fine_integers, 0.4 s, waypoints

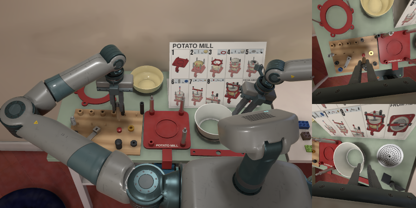R 528 -114 109, -1 31 -95, 1 -95 -31, 26. L 497 377 167, 0 1 -100, 1 -100 -1, 16. Base. Camera -299 214 1131, 65 1 -76, 3 -100 1
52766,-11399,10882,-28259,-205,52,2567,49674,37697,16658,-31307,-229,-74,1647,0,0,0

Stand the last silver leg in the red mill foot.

52798,-11417,10931,-28254,-209,35,2566,44579,27151,14062,-31408,-223,46,845,21,2,5
